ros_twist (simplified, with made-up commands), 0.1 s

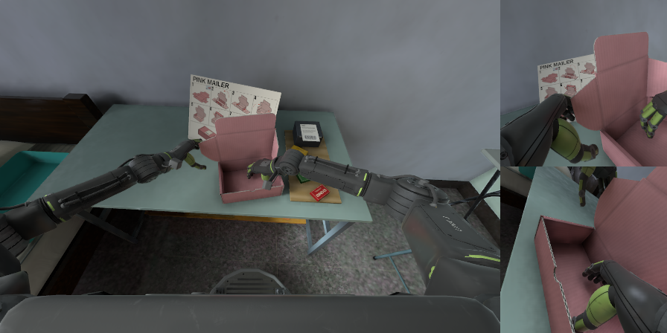R 493 -37 809, -1 0 -100, 63 78 -1, 85, tips 15 -3 125, 21 97 126, 4 97 125, -13 97 122, -27 97 106. L 540 174 909, 25 -53 -81, -93 11 -36, 60, tips 15 -9 125, 21 -84 125, 4 -84 125, -12 -85 121, -27 -87 110. Base. Head 0 53. Camera 98 1 1433, 61 0 -80, 0 -100 0

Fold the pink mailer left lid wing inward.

right_twist: {linear: {x: 0.002, y: -0.004, z: -0.014}, angular: {x: 0.00, y: 0.00, z: 0.00}}
right_gripper: {position: 0.085}
right_thumb: {thumb_x: 0.000, thumb_y: 0.000, thumb_z: 0.000}
right_index: {index_x: 0.000, index_y: 0.000, index_z: 0.000}
right_middle: {middle_x: 0.000, middle_y: 0.000, middle_z: 0.000}
right_ring: {ring_x: 0.000, ring_y: 0.000, ring_z: 0.000}
right_little: {little_x: 0.000, little_y: 0.000, little_z: 0.000}
left_twist: {linear: {x: 0.000, y: 0.000, z: 0.000}, angular: {x: 0.00, y: 0.00, z: 0.00}}
left_gripper: {position: 0.060}
left_thumb: {thumb_x: 0.000, thumb_y: 0.000, thumb_z: 0.000}
left_index: {index_x: 0.000, index_y: 0.000, index_z: 0.000}
left_middle: {middle_x: 0.000, middle_y: 0.000, middle_z: 0.000}
left_ring: {ring_x: 0.000, ring_y: 0.000, ring_z: 0.000}
left_little: {little_x: 0.000, little_y: 0.000, little_z: 0.000}
cmd_vel: {linear: {x: 0.000, y: 0.000}, angular: {z: 0.00}}
head: {pan: 0.00, tilt: 0.00}
